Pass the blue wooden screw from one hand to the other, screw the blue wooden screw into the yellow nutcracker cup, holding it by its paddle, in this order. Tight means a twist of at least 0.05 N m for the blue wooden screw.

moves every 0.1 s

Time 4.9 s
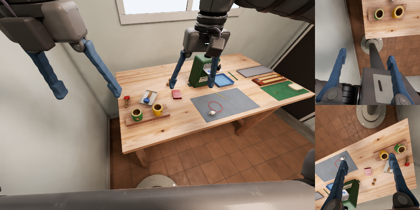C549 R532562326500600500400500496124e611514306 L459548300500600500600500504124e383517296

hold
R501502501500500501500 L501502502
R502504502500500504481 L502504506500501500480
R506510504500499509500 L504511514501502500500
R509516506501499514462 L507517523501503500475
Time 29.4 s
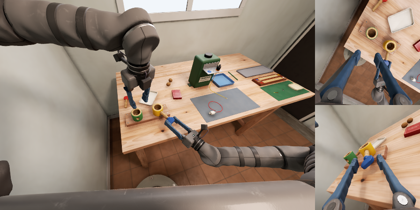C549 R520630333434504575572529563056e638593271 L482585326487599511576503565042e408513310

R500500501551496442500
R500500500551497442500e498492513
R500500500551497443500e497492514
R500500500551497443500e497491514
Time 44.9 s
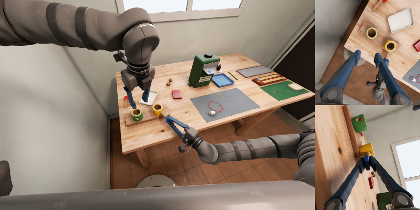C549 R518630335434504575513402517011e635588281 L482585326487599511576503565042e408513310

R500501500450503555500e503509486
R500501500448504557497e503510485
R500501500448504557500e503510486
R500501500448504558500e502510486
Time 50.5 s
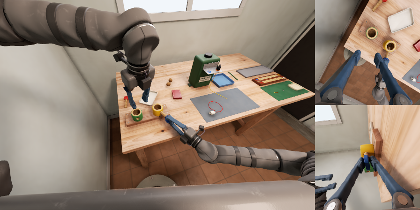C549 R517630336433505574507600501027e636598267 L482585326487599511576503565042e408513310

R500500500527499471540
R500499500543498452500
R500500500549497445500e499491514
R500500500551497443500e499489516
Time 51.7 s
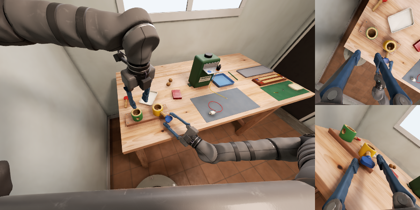C549 R517630336434504575543421543056e635590279 L482585326487599511576503565042e408513310

R500500500549497445460e496490516
R500499500538498458460
R500500501522499475460
R500500500496500504500
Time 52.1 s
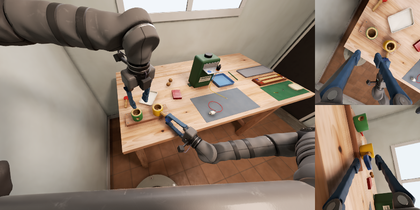C549 R517630336434504575502400507035e634588283 L482585326487599511576503565042e408513310

R499500500473501530461
R500500500457503548500
R500501500451503555500e503509486
R500501500449504557500e503509487
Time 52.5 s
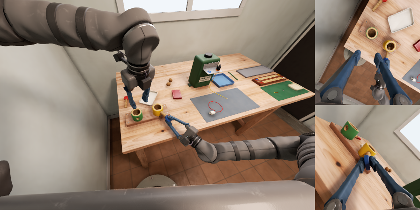C549 R517630336433504574547425547011e635590280 L482585326487599511576503565042e408513310

R500501500448504558500e502509487
R500501500448504558500e502510486
R500501500448504557500
R500501500449503557500
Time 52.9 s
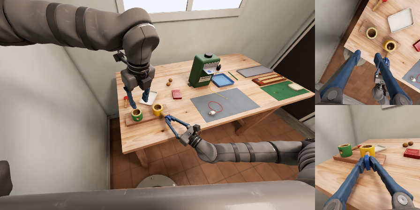C549 R517630336433504575575503566011e635593276 L482585326487599511576503565042e408513310

R500501500449503557500
R500501500449504557500
R500501500448504557500e501509487
R500501500448504557500e500508488
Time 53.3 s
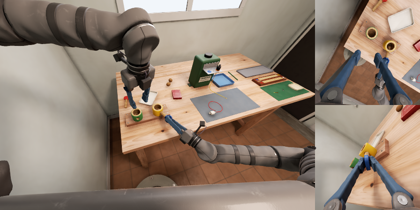C549 R516630336433504574548579539011e636596271 L482585326487599511576503565042e408513310

R500501500450504555540e500508488
R500501500462503543540e500507489
R501501500477502525540
R501501500504500496540
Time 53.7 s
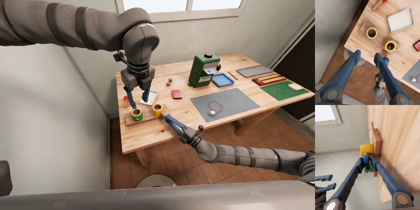C549 R517630336433505574508600500032e636599267 L482585326487599511576503565042e408513310

R501499500527499470536
R500499500543497453500
R500500500549497445500e499491515
R500500500551497443500e499490516
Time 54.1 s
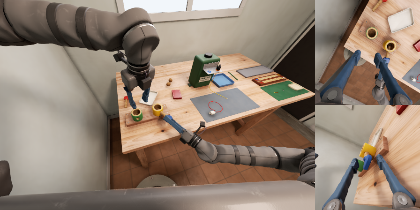C549 R517630336434504575552574542056e636597270 L482585326487599511576503565042e408513310

R500500500551497443500e498490516
R500500500551496443500e498490515
R500500500551496443500e498490515
R500500501551496443500
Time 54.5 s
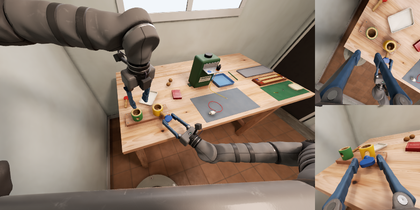C549 R517630336433504575574496567056e636593275 L482585326487599511576503565042e408513310

R500500500551497443500
R500500500551497443500
R499500500551497443500e496490516
R499500500551497442500e496489517
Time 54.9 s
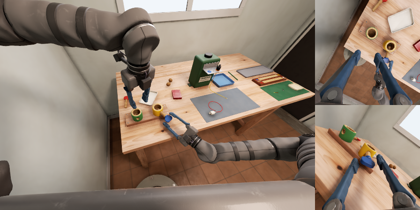C549 R517630336434504575544421543056e635591279 L482585326487599511576503565042e408513310

R500500501549497445460e496489517
R500500500538497457460
R500500500525498472460
R500500500512499486500
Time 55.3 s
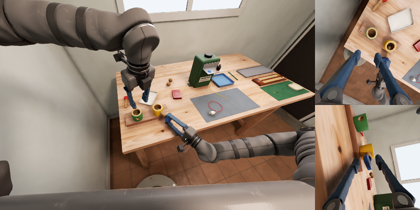C549 R517630336433504575500400506037e634588284 L482585326487599511576503565042e408513310

R500500500505500494460
R500500500501500498484
hold
hold
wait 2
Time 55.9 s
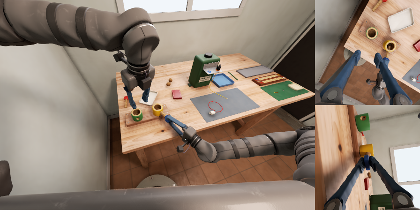C549 R517630336434504575497400503011e634587284 L482585326487599511576503565042e408513310

R500501500484501518500
R500501500467502536500
R500501500454503551500e503509487
R500501500449504556500e503510486
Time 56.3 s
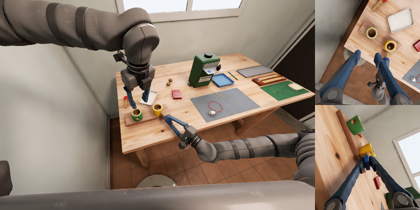C549 R516630336433504574526408529011e634589282 L482585326487599511576503565042e408513310

R500501500448504557500e502510486
R500501500448504558500e502511485
R500501500448504558500e502511485
R500501500448504558500e502511485
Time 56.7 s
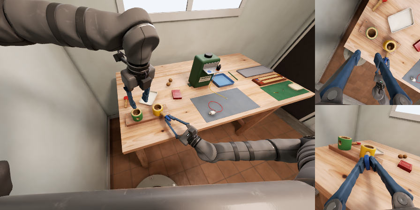C549 R516630336433504574570471565011e635592277 L482585326487599511576503565042e408513310

R500501500448504557500e502510485
R500501500449504557500e501510485
R500501500449504557500e501510485
R500501500449504557500e500511485
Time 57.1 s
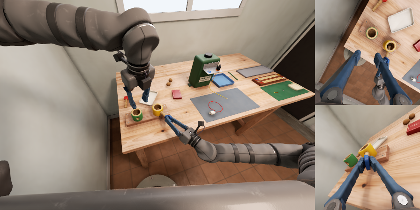C549 R516630337433504574564554554011e636596273 L482585326487599511576503565042e408513310

R500501500448504558500e500511485
R500501500450504555540e500510485
R500501500461503543540e500508488
R500501500477502525540
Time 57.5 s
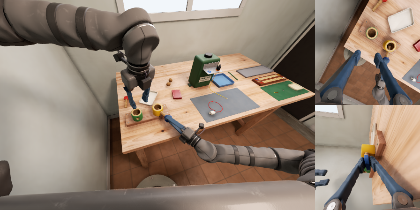C549 R516630337433505574516598508011e636599268 L482585326487599511576503565042e408513310

R501501500504500496540
R501501500527499471540
R500500500543498453527
R500500501549497446500e499490516
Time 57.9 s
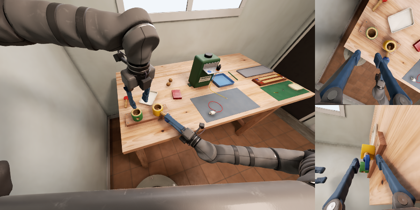C549 R516630337434504575533592524053e636598269 L482585326487599511576503565042e408513310

R500500500550497443500e499489517
R500500501551497443500e499488517
R500499500551497442500e499489515
R500499500551496443500e498490515
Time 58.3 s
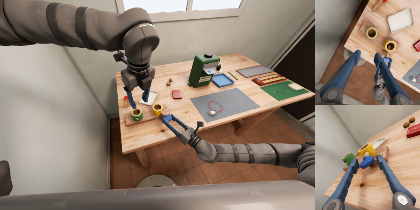C549 R516630337434504575573529563056e635595274 L482585326487599511576503565042e408513310

R500500500551496442500e498489515
R500500500551496443500e498490515
R500500500551497443500e497490515
R500500500551497443500
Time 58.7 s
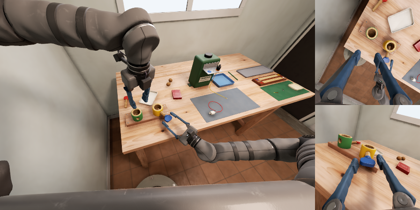C549 R516630337434504575561445557056e635591279 L482585326487599511576503565042e408513310

R500500500551497443500
R500500500549497445460
R500500500538497457460
R500500500522498474460
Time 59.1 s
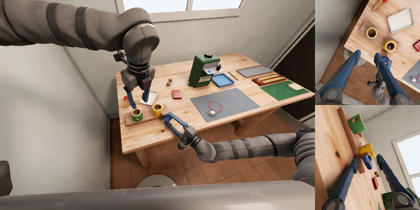C549 R516630337434504575510401514053e634589283 L482585326487599511576503565042e408513310

R500500501496500504460e500499502
R499500500473502530478e501504495
R499501500457503548500
R499501500450503555500
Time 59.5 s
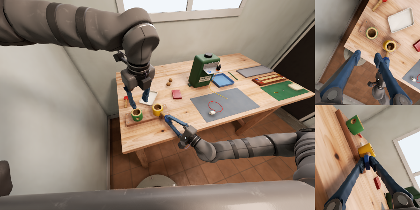C549 R516630337434504575527408529011e634589283 L482585326487599511576503565042e408513310

R500501500449503557500
R500501500448503557500
R500501500448504557500e502510486
R500501500448504557500e501509487
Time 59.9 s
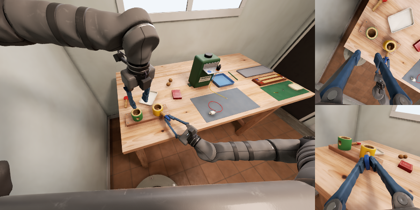C549 R516630337433504574570471565011e635593277 L482585326487599511576503565042e408513310

R500500500448504557500e501510488
R500500500449504557500e501510486
R500500500449504557500
R500500500449504557500
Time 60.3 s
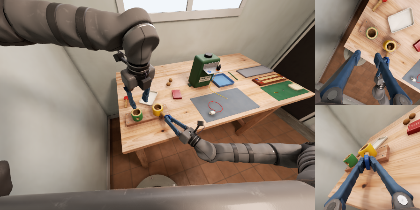C549 R516630337433504574564555554011e635596273 L482585326487599511576503565042e408513310

R500501500449504557500
R500501501451504555540e500510486
R501501501462503543540
R501501500477502525540
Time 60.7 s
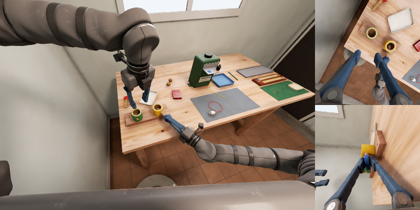C549 R516630337433504574515598508018e635599268 L482585326487599511576503565042e408513310

R500500500503500496538
R499499500526498470500
R500500500543497453500
R500499501550497445500e499490516
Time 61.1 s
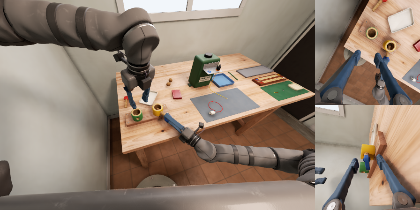C549 R516630337433505574533592523056e635598269 L482585326487599511576503565042e408513310

R500500500551497443500e499489516
R500500501551497443500e499489517
R500500500551497443500e499489515
R500500500551496443500e498490515
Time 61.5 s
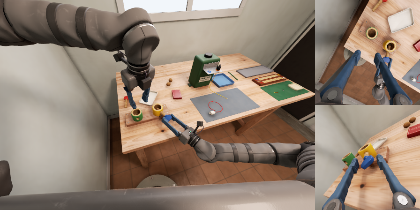C549 R516630337434504575573529563056e635595275 L482585326487599511576503565042e408513310

R500500500551496443500e498489515
R500500500551496443500e498489515
R500500500551497443500e497489515
R500500500551497443500e497489516
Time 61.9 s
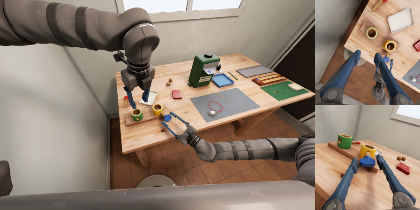C549 R516630337433504574561445557056e634592280 L482585326487599511576503565042e408513310

R500500500551497442500
R500500500549497445460
R500500500538497457460
R500500500525498472460
